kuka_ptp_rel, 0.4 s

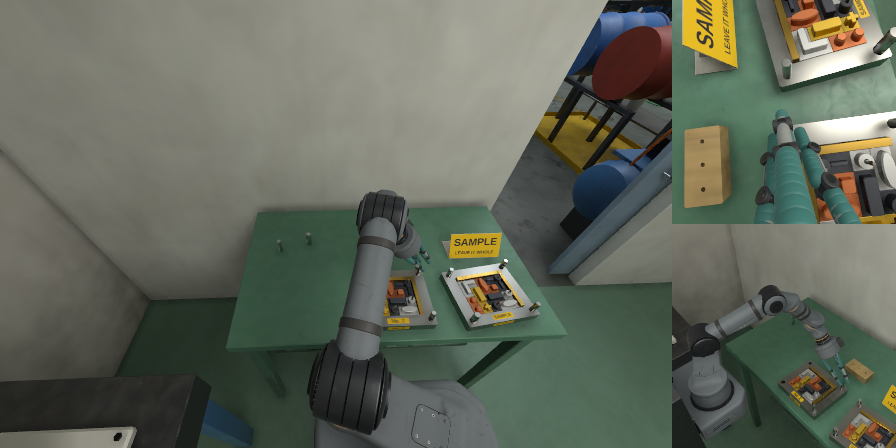R joints -63 80 66 78 -72 45 75, 569 -162 918, 5 -58 -81, -82 -48 30, 25. Torso joints 861. Base. Camera 20 165 1696, 70 -3 -72, -4 -100 0

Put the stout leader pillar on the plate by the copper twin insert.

PTP_REL {A1 0.03, A2 -0.09, A3 -0.69, A4 0.33, A5 0.32, A6 0.24, A7 -0.51}
